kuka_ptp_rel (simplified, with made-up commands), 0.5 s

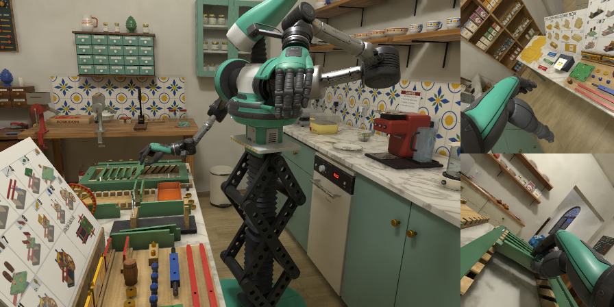R joints -12 58 -36 121 -55 -60 104, 424 -284 940, 67 -19 -72, 71 -13 69, 2, tips 15 37 124, 24 54 126, 6 55 125, -10 43 56, -22 41 51. L joints 76 131 -51 123 85 -83 52, 235 567 1279, 1 0 -100, -57 -82 -1, 96, tips 15 12 123, 21 -106 124, 4 -106 125, -13 -107 122, -28 -104 102. Torso joints 381. Base. Camera 614 1180 1366, -37 -89 -25, -92 38 2

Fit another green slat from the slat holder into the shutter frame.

R: PTP_REL {A1 0.00, A2 -1.27, A3 0.12, A4 -1.10, A5 -0.53, A6 0.70, A7 2.30}
R: GRIP(0.0)
